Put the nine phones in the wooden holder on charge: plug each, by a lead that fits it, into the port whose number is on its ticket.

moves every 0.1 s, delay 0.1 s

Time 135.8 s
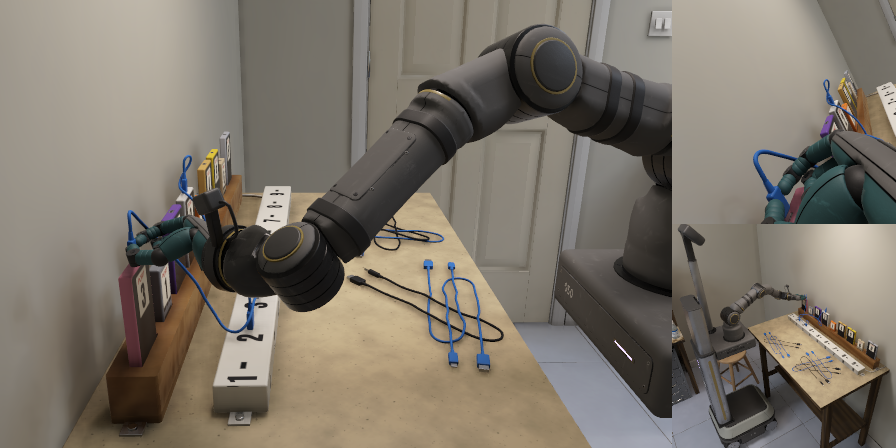C519 R446564406403523498497495600002t516528591i516548592m506538552e550519419

hold
R499507501502500499500
hold
R498507501
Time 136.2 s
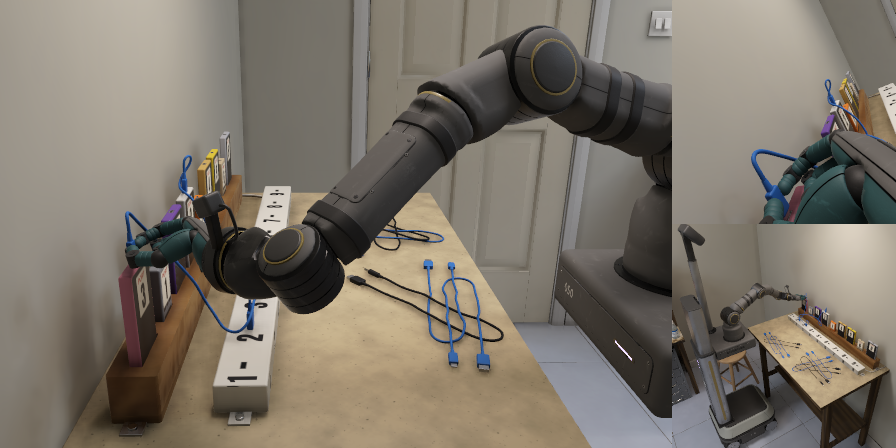C519 R446564406403524498496494600002t517528591i516548592m506538552e550519419

R498507501501500500500
hold
R499508502
R498508502500499499500
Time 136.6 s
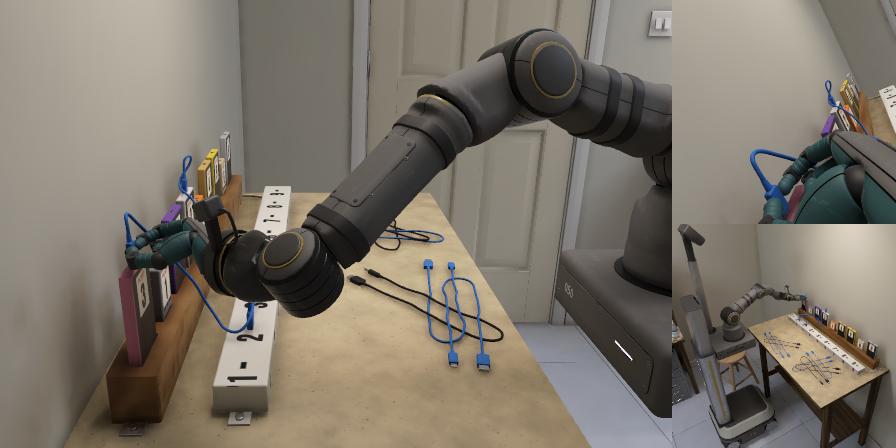C519 R446565406403523498497493600002t517528591i516548592m506538552e550519418

R499508501500500498500
R498508501500500497500
R498509501500500497500
hold
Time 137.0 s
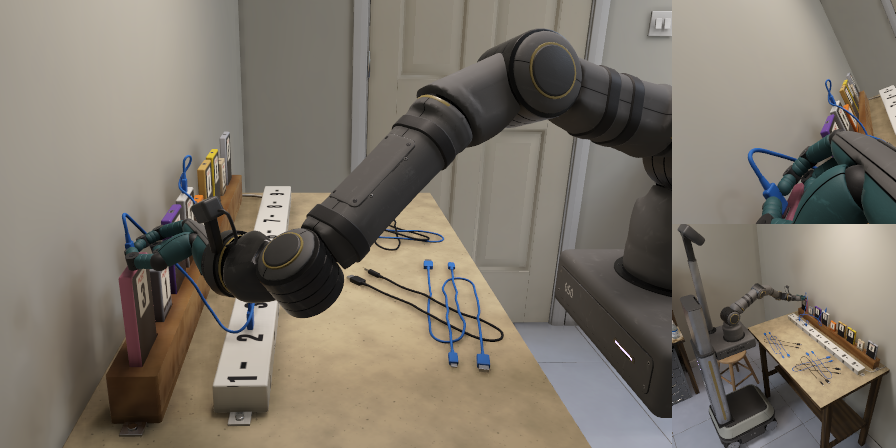C519 R446565406403525498496492600002t518528591i516548592m506538552e549520418

R499508501
hold
R499505501500500499500
hold
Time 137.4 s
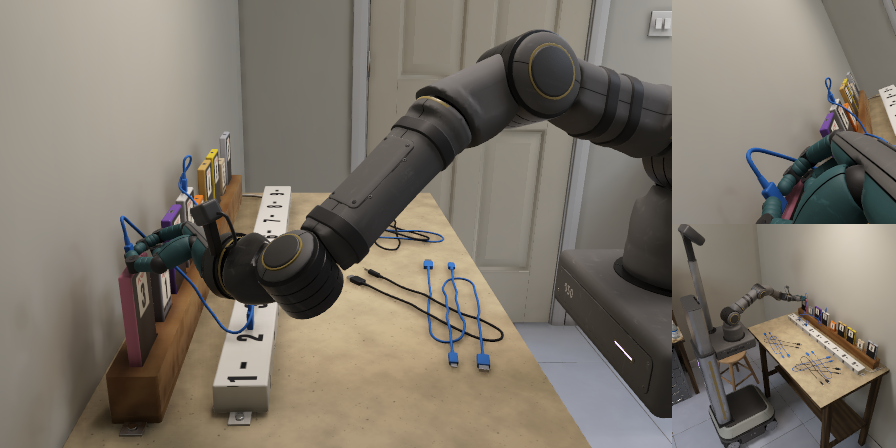C519 R446566406403526498496493600002t518528591i516548592m506538552e549520418

hold
Rt498522484
hold
R498504501499500499500t498513493i502488493
R498501501497500499500t501500500i500499500
R499499501496500499500t500499500i500501500
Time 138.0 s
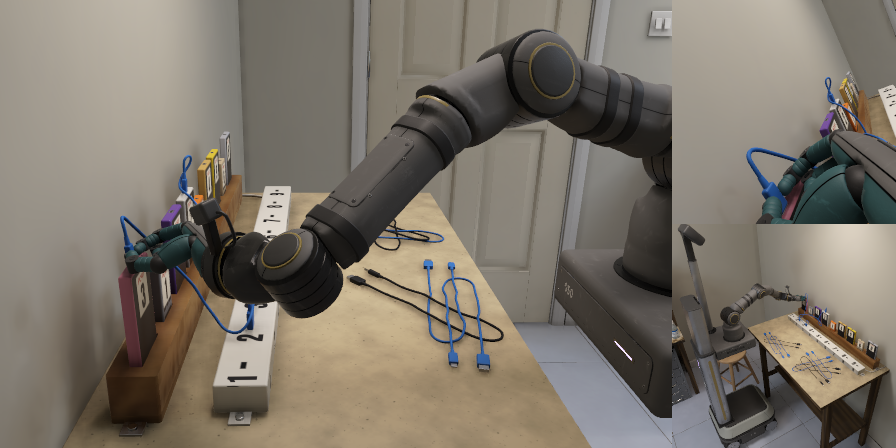C519 R446566406404526498496493600002t518528591i516548592m506538552e549520419

R499497501495500500500t500498500i500502500
R505494501496500500500t499497500i500502500
R516492502t500497500i500503500
R527491502500499500500t498492500i499508500m500499504
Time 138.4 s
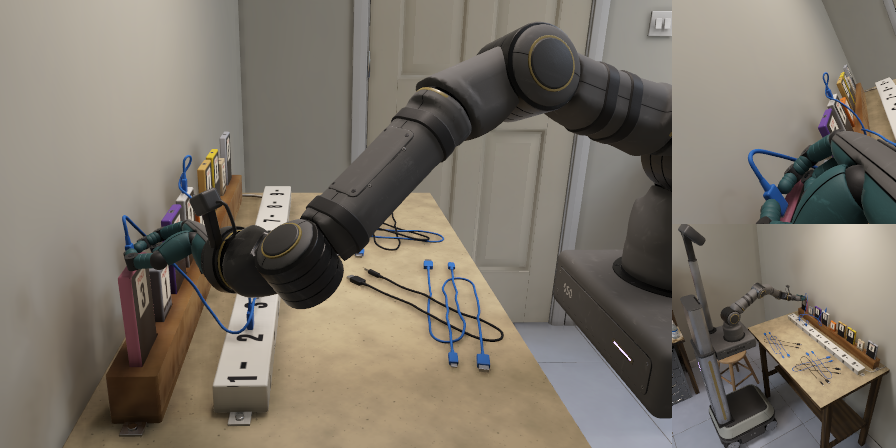C519 R447565406404527497496498600006t518526591i516550592m506538552e550518420

R534491503503497500500t497495500i499507499m500498506
R538492503508491500500t497498499m500499507
R542493504515485499500m500500505
R547495505522479498500t499501499m500500504
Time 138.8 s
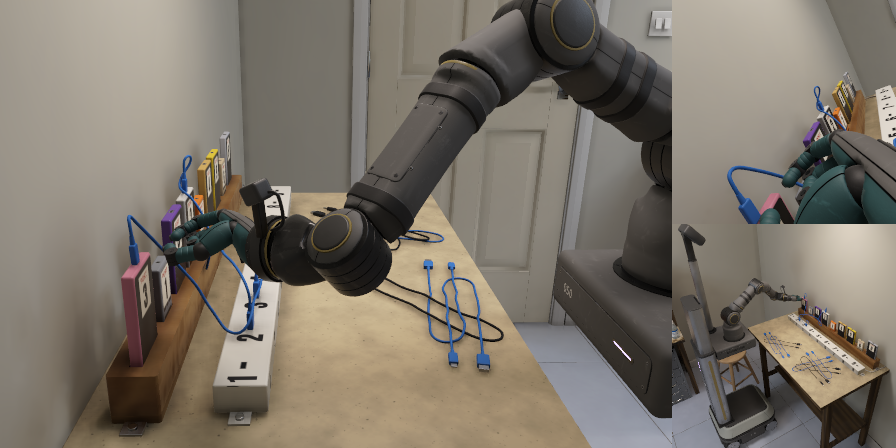C519 R458562407404527492490493599013t515521591i515557591m506536559e554508422

R551497506527476496500t499500500
R552499510529475494500
R550501515530475493500
R545505524531475491500
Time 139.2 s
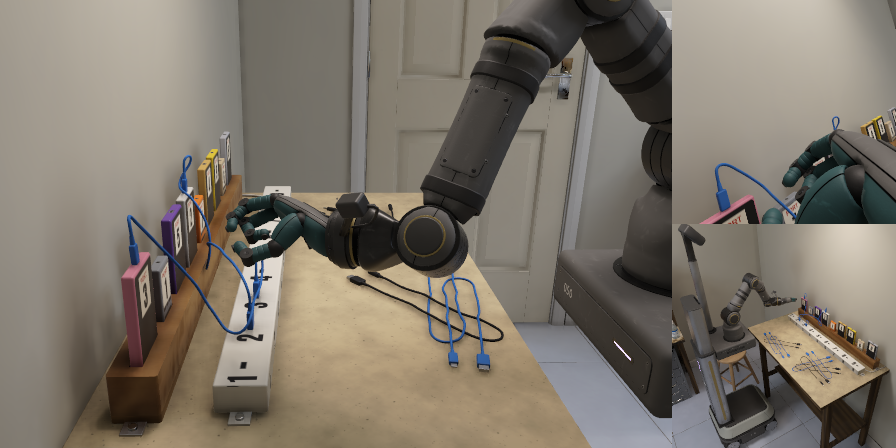C519 R477561409411538474460462583013t515521591i515557591m506536562e566492426

R538509532532476490500
R530511539531477489500
R523513543530479488500
R519514545530480487500
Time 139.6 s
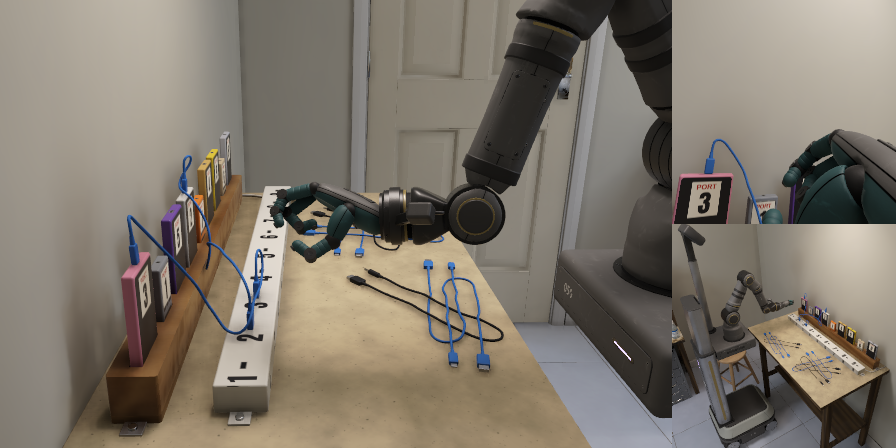C519 R487565419422555469438444556013t514521591i515557591m506536562e573487431

R517515546530481487500
R516515548531482486500
R516515549531482486500
R516516551531482486500
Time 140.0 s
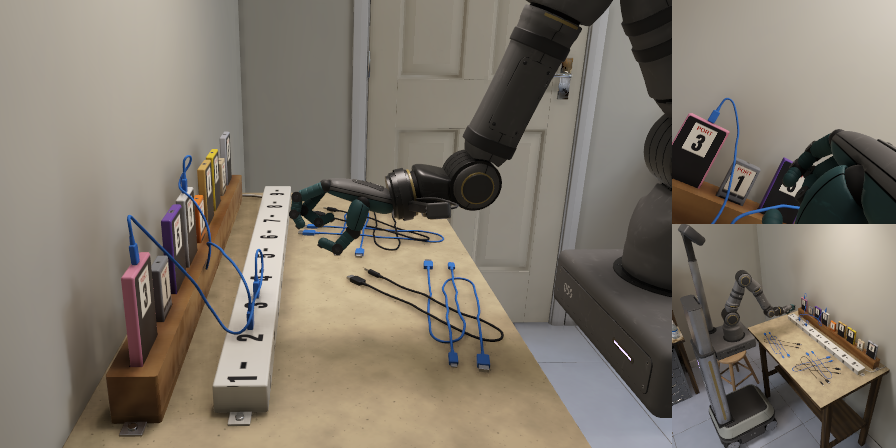C519 R494571437440577479420442515013t514521591i515557591m506536562e580483438

R517517552531482486500
R518519554531482486500
R519520556530481486500
R520521559529480486500
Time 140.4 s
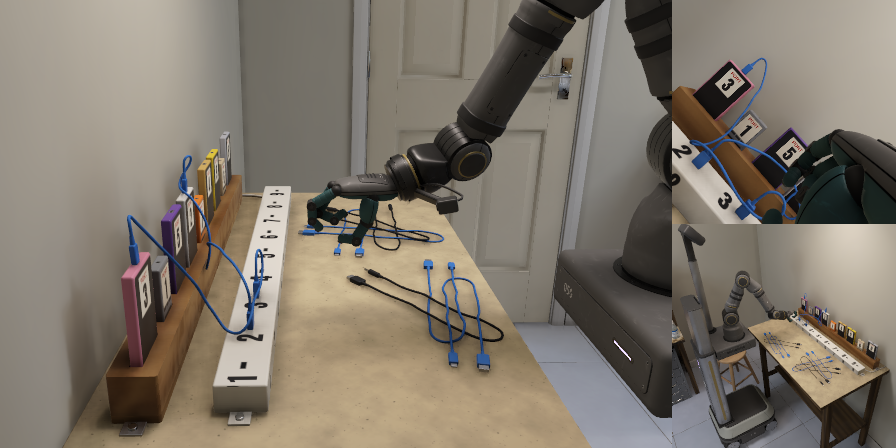C519 R499576452453588496413453483013t514521591i515557591m506536562e582482442

R520521560528479486500
R520525559526478487500
R519532556523477487500
R516540546518478487500
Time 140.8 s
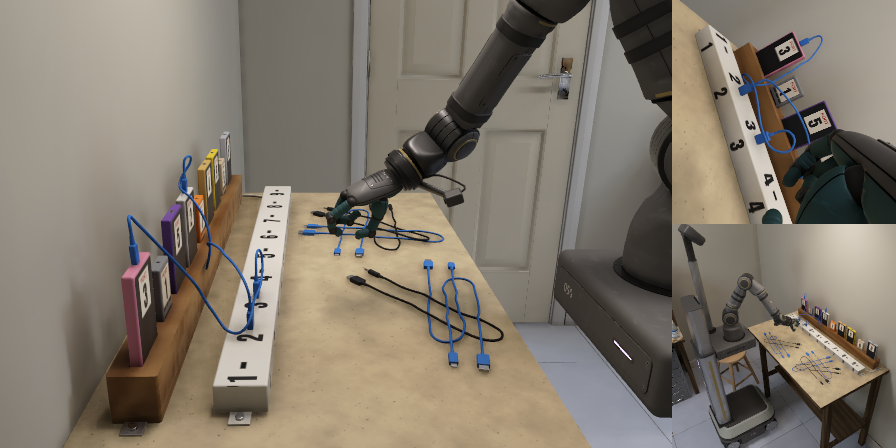C519 R506584473465593515417477450013t514521591i515557591m506536562e579484447

R511547531514482488500
R506541516509487491500
R502526506
hold
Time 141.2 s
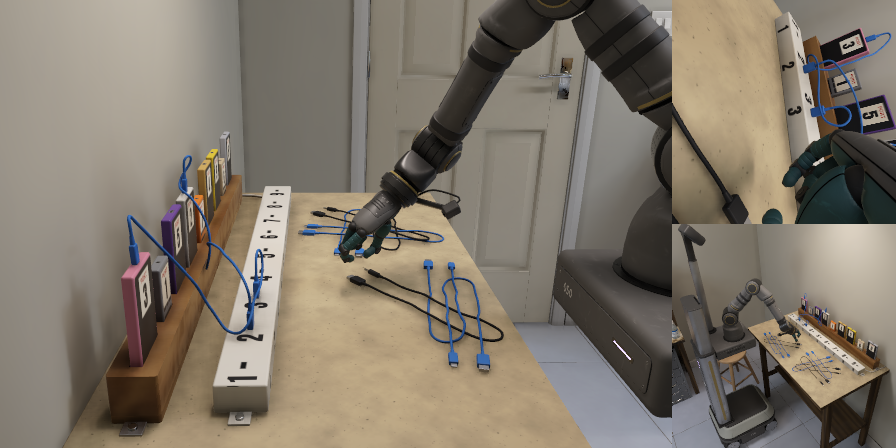C519 R509598484473593523427496432013t514521591i515557591m506536562e570493454

hold
hold
R500500500
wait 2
R499509500501502500500
R498517500501504500500
